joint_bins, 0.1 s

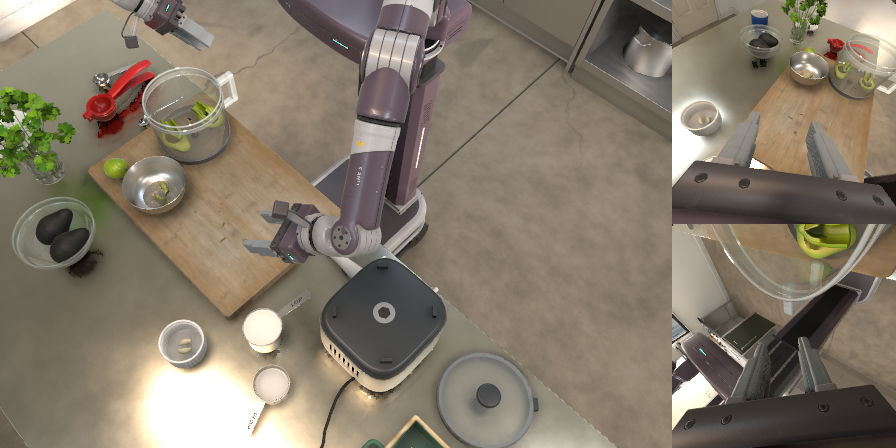R joints 21 30 33 90 -156 -71 -54, 323 -196 220, -46 59 -67, 9 -72 -69, 35. L joints 31 45 41 47 -122 -74 -131, 556 268 231, 30 -77 -56, -93 -36 -1, 57. Torso joints 908. Base. Camera 822 737 1189, -34 -35 -87, -71 70 -1

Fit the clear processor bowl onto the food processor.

136 134 129 128 135 125 148 96 128 128 128 128 128 128 128 155 128 128 128 128
